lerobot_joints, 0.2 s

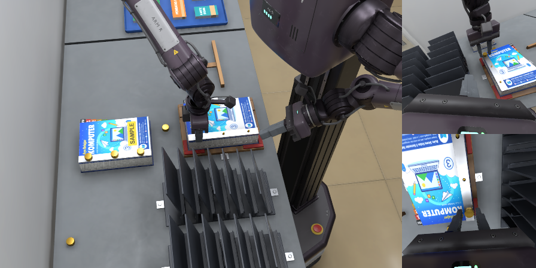R joints 84 23 -132 115 -50 -22 -153, 290 -103 83, 0 0 -100, 52 85 0, 30. L joints -55 44 -51 130 37 2 150, 183 56 172, 75 -43 -51, -63 -69 -35, 0. Torso joints 878. Base. Camera 774 576 1252, -34 -47 -82, -81 58 0
{"right_j1.pos": 84.3, "right_j2.pos": 23.0, "right_j3.pos": -131.9, "right_j4.pos": 114.9, "right_j5.pos": -50.3, "right_j6.pos": -22.1, "right_j7.pos": -152.9, "right_grip.pos": 28, "left_j1.pos": -55.4, "left_j2.pos": 44.0, "left_j3.pos": -50.8, "left_j4.pos": 130.2, "left_j5.pos": 36.9, "left_j6.pos": 1.6, "left_j7.pos": 149.7, "left_grip.pos": 0, "t1.pos": 878.1, "forward.pos": 0.0, "left.pos": 0.0, "turn_left.pos": 0.0}

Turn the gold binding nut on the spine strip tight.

{"right_j1.pos": 85.0, "right_j2.pos": 22.4, "right_j3.pos": -132.8, "right_j4.pos": 115.0, "right_j5.pos": -49.5, "right_j6.pos": -21.8, "right_j7.pos": -157.9, "right_grip.pos": 28, "left_j1.pos": -55.4, "left_j2.pos": 44.0, "left_j3.pos": -50.8, "left_j4.pos": 130.2, "left_j5.pos": 36.9, "left_j6.pos": 1.6, "left_j7.pos": 149.6, "left_grip.pos": 0, "t1.pos": 878.1, "forward.pos": 0.0, "left.pos": 0.0, "turn_left.pos": 0.0}
